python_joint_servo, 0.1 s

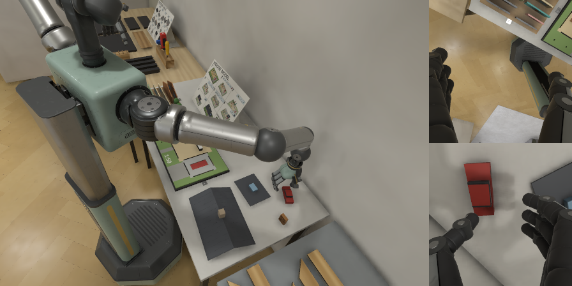R joints 91 64 -122 69 -61 11 -38, 501 -578 50, 0 0 -100, -71 70 0, 58, tips 0 -39 145, 23 36 147, 0 37 146, -23 36 147. L joints 9 136 3 122 -72 45 -143, 363 425 427, 0 0 -100, 0 -100 0, 126, tips 0 76 145, 23 -74 147, 0 -74 147, -23 -74 147. Torso joints 805. Base. Camera -227 -714 995, 53 42 -73, 67 -74 7
right.servo_j([1.596, 1.121, -2.130, 1.198, -1.067, 0.199, -0.670])
right.gripper.move(0.058)
right.move_thumb(0.000, -0.039, 0.145)
right.move_index(0.023, 0.036, 0.147)
right.move_middle(0.000, 0.037, 0.146)
right.move_ring(-0.023, 0.036, 0.147)
left.servo_j([0.150, 2.376, 0.056, 2.122, -1.263, 0.783, -2.503])
left.gripper.move(0.126)
left.move_thumb(0.000, 0.076, 0.145)
left.move_index(0.023, -0.074, 0.147)
left.move_middle(0.000, -0.074, 0.147)
left.move_ring(-0.023, -0.074, 0.147)
torso.move(0.805)
base.move(0.000, 0.000, 0.000)

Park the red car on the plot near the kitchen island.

right.servo_j([1.545, 1.070, -2.140, 1.027, -1.043, 0.284, -0.733])
right.gripper.move(0.057)
right.move_thumb(0.000, -0.038, 0.144)
right.move_index(0.023, 0.037, 0.147)
right.move_middle(0.000, 0.037, 0.147)
right.move_ring(-0.023, 0.037, 0.147)
left.servo_j([0.150, 2.374, 0.054, 2.123, -1.263, 0.781, -2.502])
